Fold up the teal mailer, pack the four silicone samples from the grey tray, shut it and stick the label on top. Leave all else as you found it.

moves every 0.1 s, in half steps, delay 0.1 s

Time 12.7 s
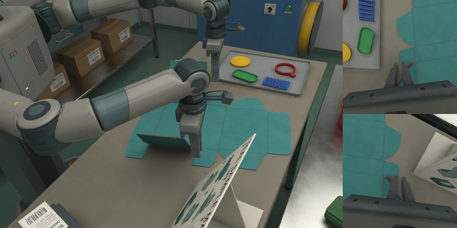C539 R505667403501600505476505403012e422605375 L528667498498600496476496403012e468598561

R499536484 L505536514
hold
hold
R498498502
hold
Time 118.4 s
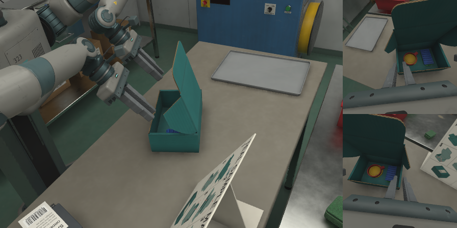C539 R473646426560580495491501400022e406574351 L478646479560580494490500400020e462564559

R529504447498478542500 L560500581510538539500
R533502452498478540500 L564502579510540539500
R543494474499484528500 L560494541507528528500e489526563
R554486499499492514500 L556486495
R565480519 L554480459
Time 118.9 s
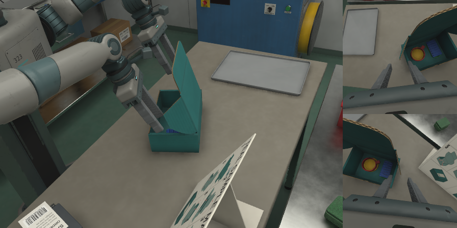C539 R480646418539592500504498400055e403574348 L490646492537592488467501405058e458571583

R565480525500498500460 L551480449502502498460
R545484518500500500460 L534486464502500498460
R517490511500502500464 L515492483500498498460
R497496510500510500500 L495498490498488500500
R489498517502518500500e513488521 L483500485498476502495
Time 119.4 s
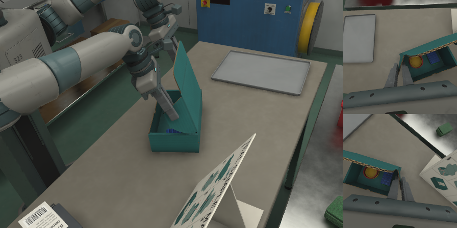C539 R490644421537593500504499400011e411574355 L498643484536593489467502406014e461570575

R491500524504524502500 L479502477498468504500
R495500526506530504496 L483502473496464506500
R497500526508538504500 L488502469492456506500e509488446
R499500526512544503495 L492500470490450505495e507490450
R499500520510534501500 L495498478490462503492e504492462
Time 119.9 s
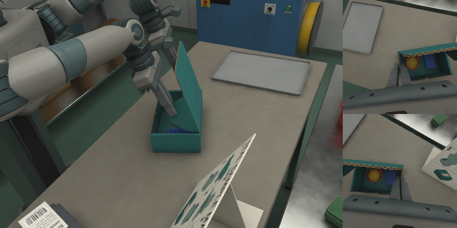C539 R489644426534594496484502401002e414571360 L495644479535594495492498400004e462568567

Le503500484
L496498498496492502500
hold
hold
hold
R492504502500502492500 L492504500498500494500
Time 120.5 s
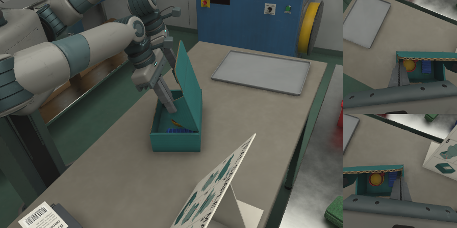C539 R489644428534594495473505404002e416570363 L495644477535594498505496400002e463566562

R486510503499502484500 L486508499497500484500
R480518503497500474500 L480516501497500474500
R478520503498500470500 L476520501498500470500
R478524503498498468500 L476522503498502468500
R478526501496496468500 L478524503498504468500
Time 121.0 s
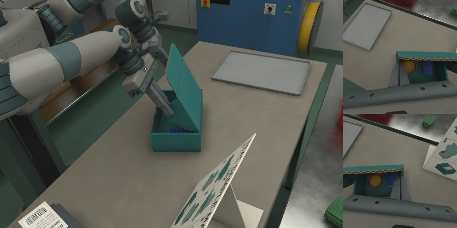C539 R487647428548587493473508404002e414570360 L492647477549587497505494400002e462565561

R480526499492490468500 L480524505500508468500
R480526497487486471500 L482524507504510470500
R482524495485484473500e501526486 L484522509507514472500
R484522493485484475500e501526488 L485522509507514474500
R486520495487486477500 L488520507507512476500e508510470
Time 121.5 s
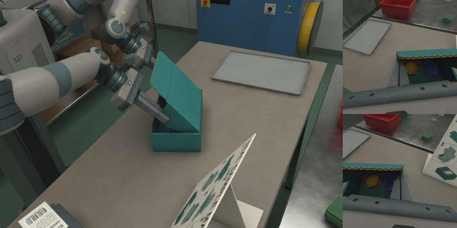C539 R483652427568573492483506402002e412575356 L489652478568573494496495400002e464566557

R488518497489488481500 L490516505505508480500
L492510504503504488500
R494506502496496496516 L494506502502502494516
hold
R498498502 L498500502
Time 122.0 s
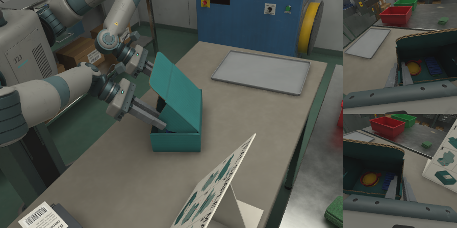C539 R481655426576565493490501401018e413580355 L487655479576565493491499400018e465568551

hold
hold
hold
R496496500 L494496502500500502500
R478486501500500508500 L476486503500500508500
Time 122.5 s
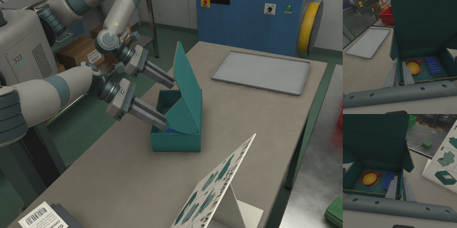C539 R481655426575565493490501401018e413580355 L487655479576565493491499400018e465568551

R456472504501500516500 L454474506501502516500
R440460507501498522500 L436462507503502522500
R436460507501498522500 L431460508503502522500e475454519
R454470506501498516500 L450472505503500516500
R476486503501500510500
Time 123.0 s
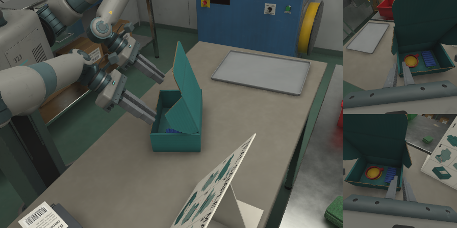C539 R472649427567574494490500400018e408572354 L477649480567574493490500400018e462562554

hold
L500500502500500502500
L498498502
hold
hold
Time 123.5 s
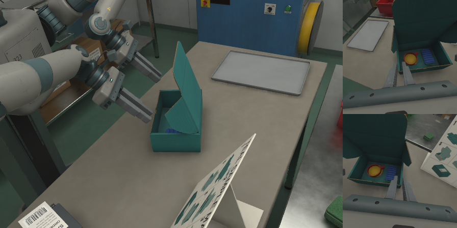C539 R471648427565576494490501400018e407570353 L476648480565576494490500400018e460560555

R498498502
L498500502
hold
L498500504
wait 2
R498498502
hold
R504496494498498508508 L506496504502502506507
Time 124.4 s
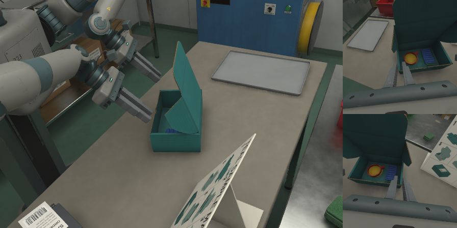C539 R470648427565576494490501400018e407570354 L475648481565576494490500400018e460560555

R515492481497492522500 L517492513505504520500
R528488467496488534511 L527488519506508532507
R532484462496484540500e475480489 L533486524506510538500
R534484460496484540508e486484497 L535488524506510540506
R534484460496484540500e502490508 L535488524508510540500
